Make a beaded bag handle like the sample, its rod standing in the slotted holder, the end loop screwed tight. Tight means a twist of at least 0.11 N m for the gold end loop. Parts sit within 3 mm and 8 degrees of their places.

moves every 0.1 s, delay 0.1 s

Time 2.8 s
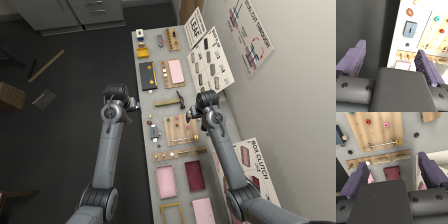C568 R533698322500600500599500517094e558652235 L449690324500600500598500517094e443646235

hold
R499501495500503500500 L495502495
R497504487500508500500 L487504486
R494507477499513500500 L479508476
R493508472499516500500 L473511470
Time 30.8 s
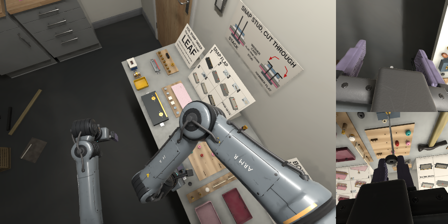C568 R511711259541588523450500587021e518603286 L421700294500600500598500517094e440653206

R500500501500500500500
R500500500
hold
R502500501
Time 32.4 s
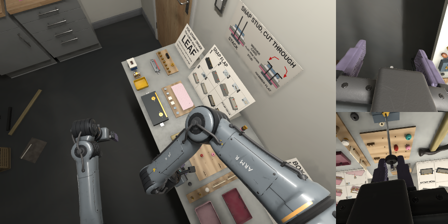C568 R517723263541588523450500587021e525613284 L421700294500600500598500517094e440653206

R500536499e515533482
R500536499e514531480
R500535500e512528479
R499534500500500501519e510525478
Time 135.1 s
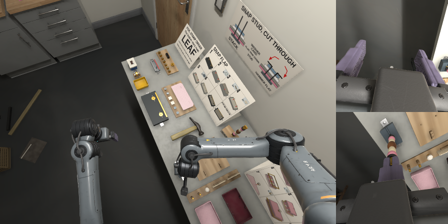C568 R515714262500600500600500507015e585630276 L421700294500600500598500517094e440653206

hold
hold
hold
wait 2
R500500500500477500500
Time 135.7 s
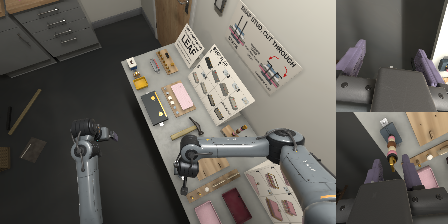C568 R515714262500600500600500507039e585630276 L421700294500600500598500517094e440653206

R500500500500454500500
R500499500500447500500e495487514
R500500500500446500500
R500500500500446500500
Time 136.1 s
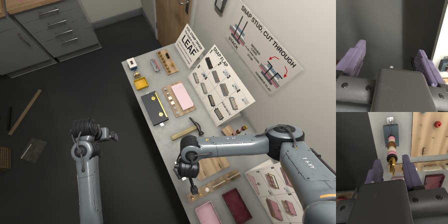C568 R515714262500600501567499574039e584625281 L421700294500600500598500517094e440653206

R500500499499446500500e493488514
R499500500500446500500
R500500501500446500500
R500500500500446500500e491486513
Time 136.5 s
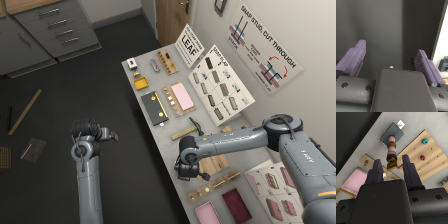C568 R514714262500600500500500600039e580620287 L421700294500600500598500517094e440653206

R500499500500446500500
R500499500500446500500
R501500499500446500500
R500500500500446500500e487484513
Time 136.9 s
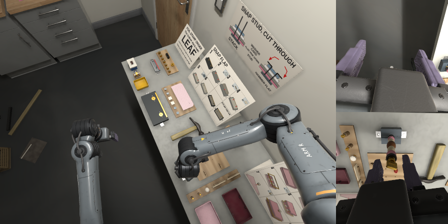C568 R515714262500600500426500567039e576614292 L421700294500600500598500517094e440653206

R500500500500446500500
R499500501500446500500
R500500499499446500500
R500500500500446500500e483483510
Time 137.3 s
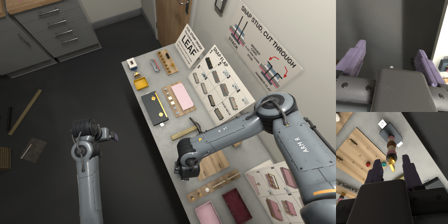C568 R514714262500600500402500479039e570607297 L421700294500600500598500517094e440653206

R501500500500446500500e489490506
R500499500500446500500e496496502
R500499500500447500500e499498501
R499500500500447500500e501501499
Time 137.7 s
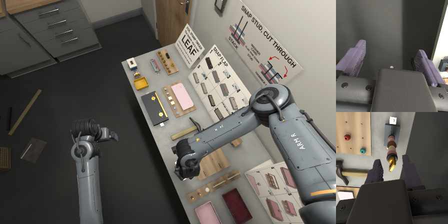C568 R515713262500600500450500413039e567604299 L421700294500600500598500517094e440653206

R500501500500446500500e499500500
R500500500500446500500e499499501
R500499500500446500500e502502499
R500500499500446500500e500500500
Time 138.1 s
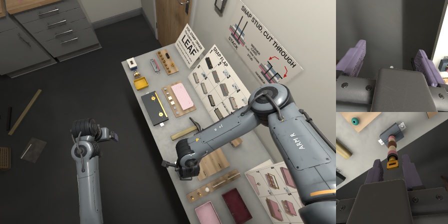C568 R515713262500600500531500405039e567604299 L421700294500600500598500517094e440653206

R500500500500446500462e498498501
R500500501500446500500
R500500500500450500500
R500500500500469500500
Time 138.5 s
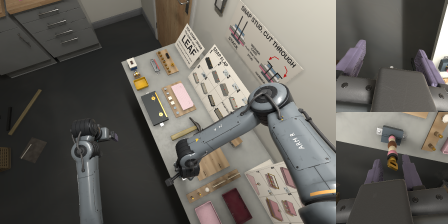C568 R515714262500600500586500449030e563601301 L421700294500600500598500517094e440653206

hold
hold
R500500501500500500500
hold
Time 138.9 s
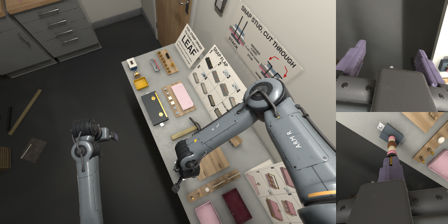C568 R515714262500600500594500466004e562600301 L421700294500600500598500517094e440653206

hold
R500500500500523500506
R500500500500545500500
R500500499500552500500
R500500500500552500500
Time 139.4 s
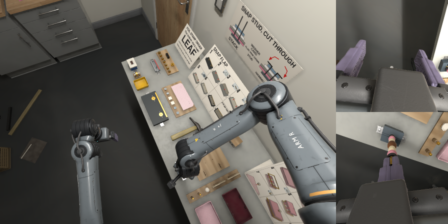C568 R515714262500600500570500429004e567605298 L421700294500600500598500517094e440653206

R500500500500552500500
R500500500500552500500
R500500500500552500500
R500500500500552500500
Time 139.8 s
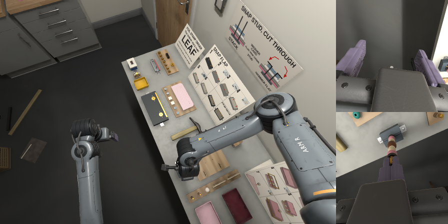C568 R515714262500600500497500400004e574612294 L421700294500600500598500517094e440653206

R500500500500553500500
R500500500500552500500
R500500500500552500500
R500500500501552500500
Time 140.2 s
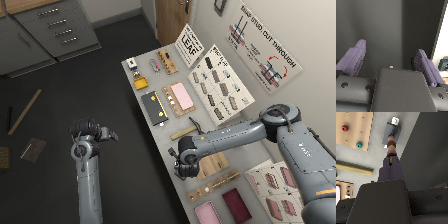C568 R515714262500600500425500433004e580618288 L421700294500600500598500517094e440653206

R500500500501552500500
R499500500500553500500
R499500500500553500500e506510489
R500500500500552500500
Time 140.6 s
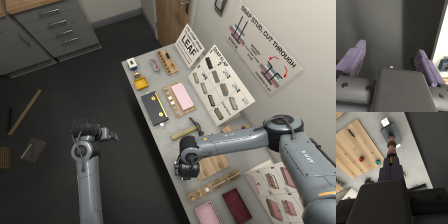C568 R515714262500600500400500509004e583624283 L421700294500600500598500517094e440653206

R500500500500552500500e505508491
R500500500500552500500e501503497
R500500500500552500500e500501499
R500500500500552500500e499500500
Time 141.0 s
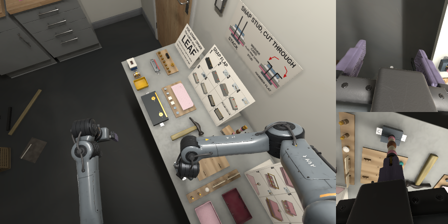C568 R515714262500600500446500584004e584626280 L421700294500600500598500517094e440653206

R500500500500552500500e499499502
R500500500500552500500e499500501
R500500500500552500500e499500500
R500499500500553500500e500500499
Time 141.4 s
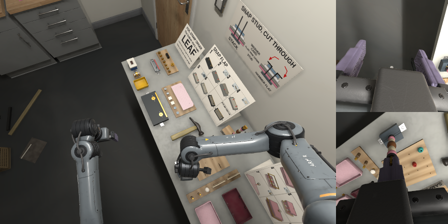C568 R515714262500600500513500599004e584626281 L421700294500600500598500517094e440653206

R500499500500553500500e499498502
R500499500500553500500e500501499
R500499500500553500500
R500499500500549500500
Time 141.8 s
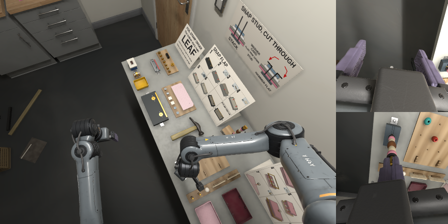C568 R515714262500600500586500551004e584627279 L421700294500600500598500517094e440653206

R500499500500531500506
R500500500500511500506
hold
hold
